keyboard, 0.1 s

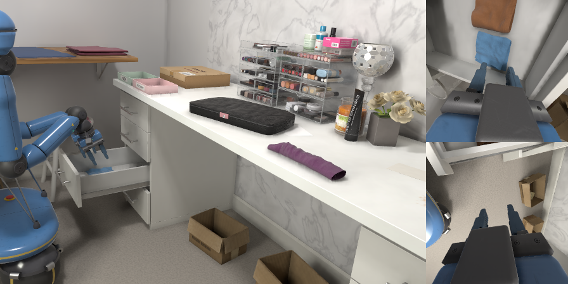R -458 635 1545, 32 93 20, 79 -38 48, 45. L -603 730 1849, 26 95 16, -81 31 -50, 45. Base. Camera 1126, 2 32 95, 100 -6 0

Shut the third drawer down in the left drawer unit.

L> a3 r4 s4 l1 x3
